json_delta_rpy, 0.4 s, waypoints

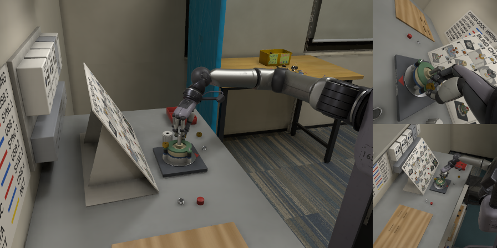R 368 -479 74, 10 5 -99, 92 37 11, 9, tips 11 27 103, 21 49 106, 4 50 105, -8 34 52. Base. Camera 872 263 546, -51 -74 -43, -83 56 4

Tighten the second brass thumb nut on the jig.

{"arm": {"position": {"x": 0.9, "y": -0.7, "z": 0.7}, "rotation": {"roll": -0.3, "pitch": -0.6, "yaw": -48.2}, "grip": 0.00, "thumb": {"thumb_x": 5.0, "thumb_y": 17.1, "thumb_z": -6.0}, "index": {"index_x": -3.1, "index_y": -11.6, "index_z": -4.4}, "middle": {"middle_x": 0.1, "middle_y": -9.1, "middle_z": -4.4}, "ring": {"ring_x": 0.0, "ring_y": 0.0, "ring_z": -2.9}}, "base": {"forward": 0.1, "left": 0.0, "turn_left": 0.0}}
